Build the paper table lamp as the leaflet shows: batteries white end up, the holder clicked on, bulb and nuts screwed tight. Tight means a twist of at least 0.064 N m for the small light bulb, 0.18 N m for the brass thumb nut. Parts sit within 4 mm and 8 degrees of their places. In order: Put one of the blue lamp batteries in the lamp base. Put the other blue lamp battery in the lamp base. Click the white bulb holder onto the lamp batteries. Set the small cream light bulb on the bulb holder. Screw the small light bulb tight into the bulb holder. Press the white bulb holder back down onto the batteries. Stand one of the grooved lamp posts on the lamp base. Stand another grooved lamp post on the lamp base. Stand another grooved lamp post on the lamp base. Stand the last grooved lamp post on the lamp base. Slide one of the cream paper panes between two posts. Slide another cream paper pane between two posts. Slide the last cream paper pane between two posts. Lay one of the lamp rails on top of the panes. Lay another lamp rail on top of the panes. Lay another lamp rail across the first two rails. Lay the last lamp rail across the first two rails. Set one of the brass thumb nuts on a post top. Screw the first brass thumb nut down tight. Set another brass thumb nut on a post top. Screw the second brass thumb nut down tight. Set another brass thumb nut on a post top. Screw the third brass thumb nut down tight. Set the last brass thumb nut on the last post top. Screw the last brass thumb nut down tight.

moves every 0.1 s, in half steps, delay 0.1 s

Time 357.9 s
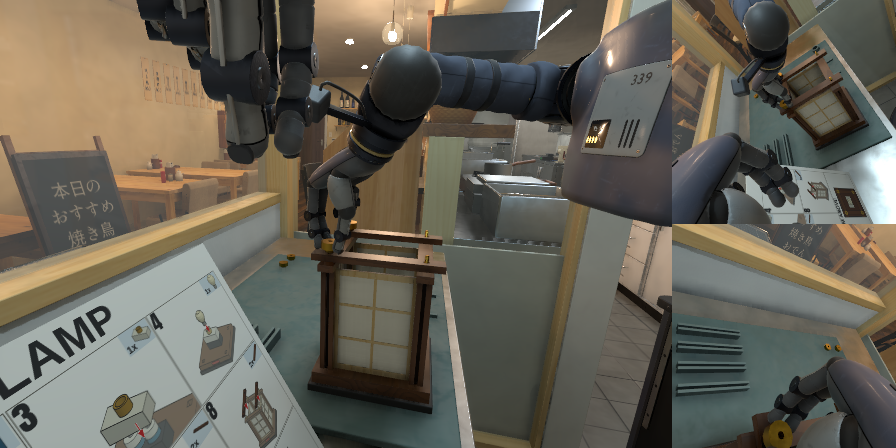C514 R494535364500600499448500585017t515530624i524562626m505562625r490543556l478542551e526473420 L488499286500600500495500400020t515471624i524435625m506436625r490460566l479461560e554478250

R504500498500566500500e509486452
R501500502500540500500
R501498502500516500500
hold
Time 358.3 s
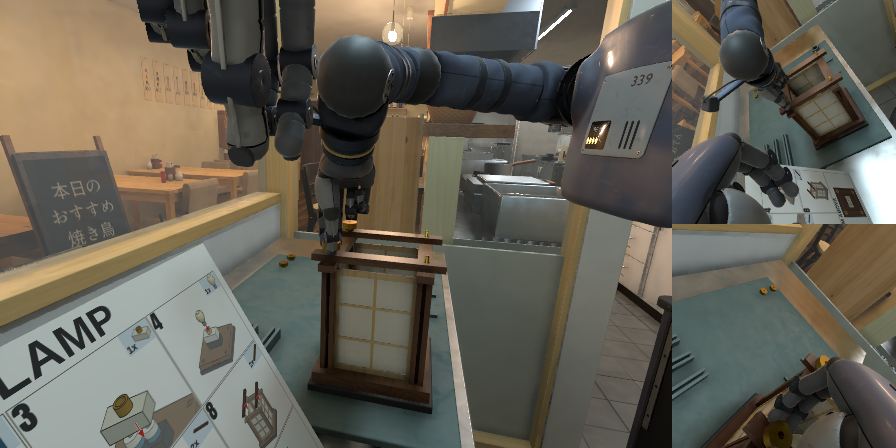C514 R495535364500600500498500600017t515530624i524562626m505562625r490543556l478542551e528474410 L488499286500600500495500400020t515471624i524435625m506436625r490460566l479461560e554478250

hold
hold
hold
R500500500t501509498i499495498m500496498
Rt500502500i500499500m500499500
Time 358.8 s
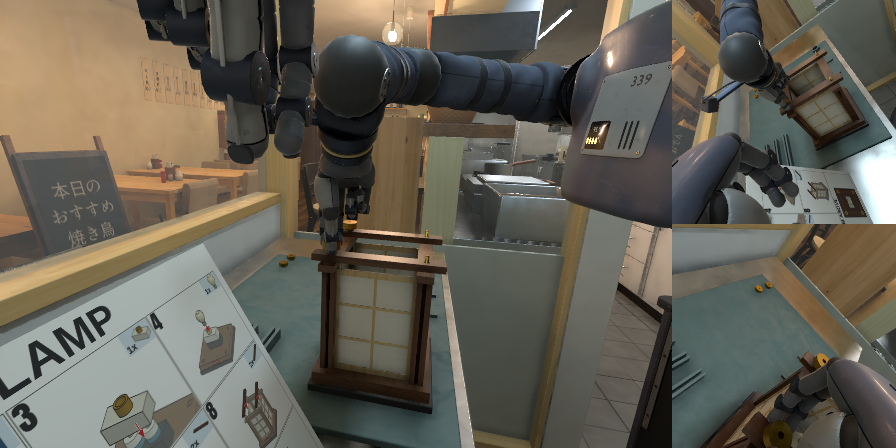C514 R495535364500600500499500600018t515530624i524562626m505562625r490543556l478542551e528474409 L488499286500600500495500400020t515471624i524435625m506436625r490460566l479461560e554478250

Rt500499500i500501500m500501500
Rt500498500i500503500m500503500
Rt500497500i500504500m500504500
Rt500496500i500506500m500505500r500499501l500500501
Rt501497500i500505500r500497503l501498503
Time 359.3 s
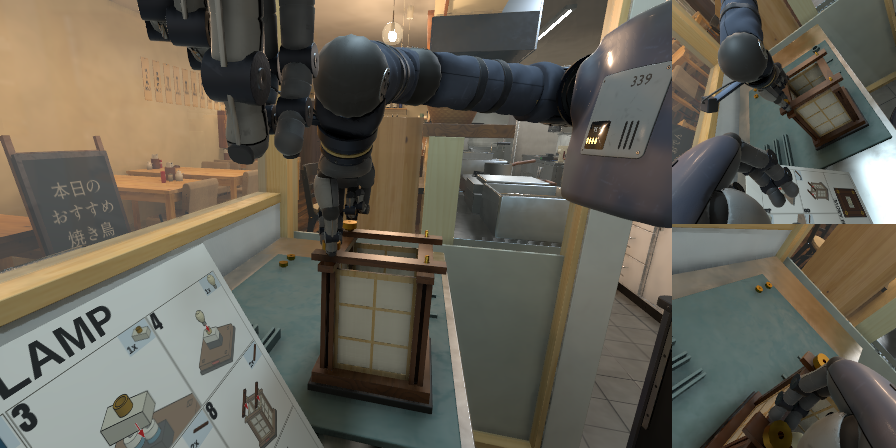C514 R495535364500600500499500600025t514526624i524566626m505566625r490543556l478542551e528474409 L488499286500600500495500400020t515471624i524435625m506436625r490460566l479461560e554478250

Rt501499500m501502500r500498506l501498505
Rr500499506l500499504
Rr500500503l500500502
R501500502500496500500r500500502l500500502
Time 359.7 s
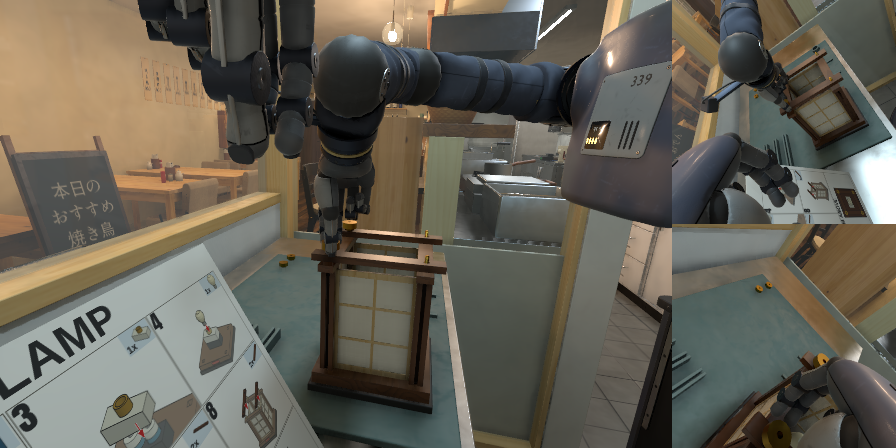C514 R495535364500600500499500600030t515525624i524570626m506569626r490541562l478540556e528474409 L488499286500600500495500400020t515471624i524435625m506436625r490460566l479461560e554478250

R501500502500482500500r500500502
R500500500500460500500l500500502e495496524
R500498500500432500500r500500502l500500502
R501500502500410500500r500500502e490496561
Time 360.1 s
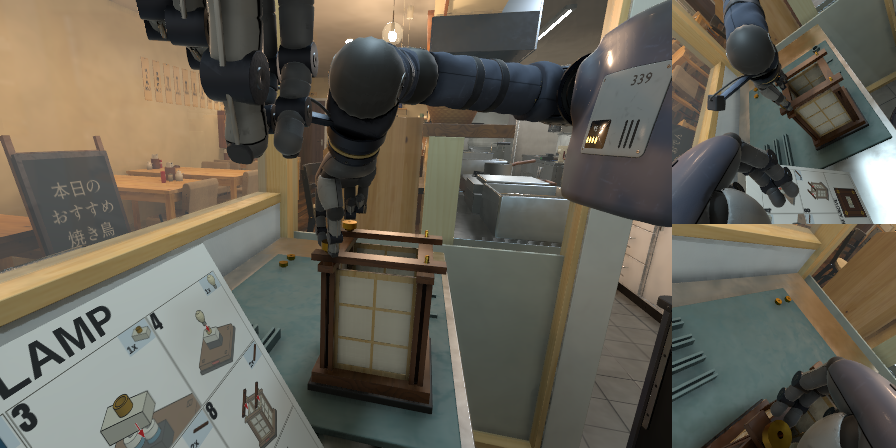C514 R495535364500600500476500597030t515525624i524570626m506569626r490540564l478540558e527474412 L488499286500600500495500400020t515471624i524435625m506436625r490460566l479461560e554478250

R501500502500400500500e490510577
R500498500500400500500l501499501
R500500500500400500500
R501500502500400500500
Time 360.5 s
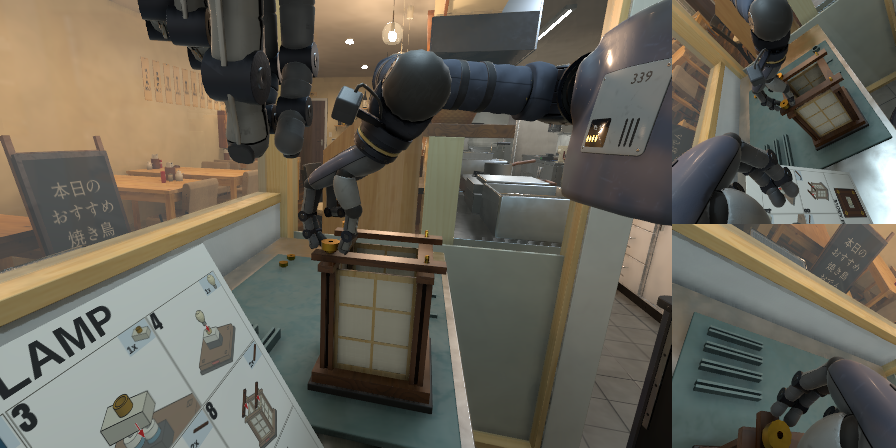C514 R495535364500600500416500554030t515525624i524570626m506569626r490540566l479539560e526473427 L488499286500600500495500400020t515471624i524435625m506436625r490460566l479461560e555478249

R503498501499400498500
R501498502497400499500
R499500503498400501500
R498500501498402501500e521502576
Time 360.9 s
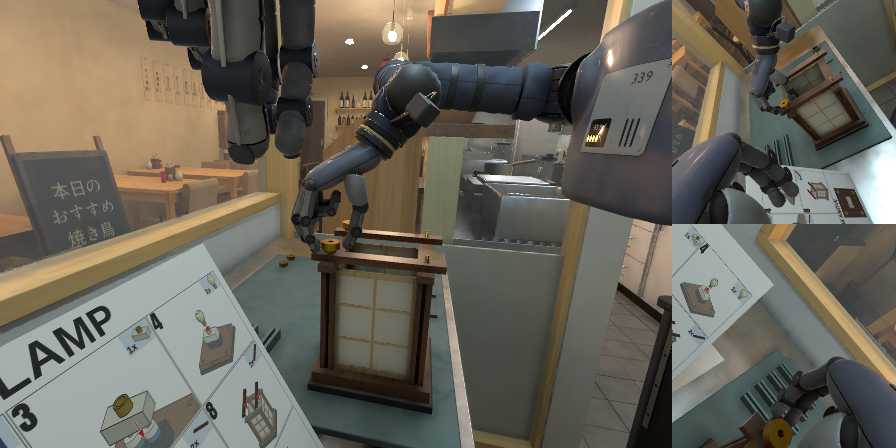C514 R495535364500600501402500480030t515525624i524570626m506569626r490540566l479539560e528472446 L488499286500600500495500400020t515471624i524435625m506436625r490460566l479461560e555478249

R500500500499410498500
R498500501499416498500
R497500499497422499500
R497498499497428499500
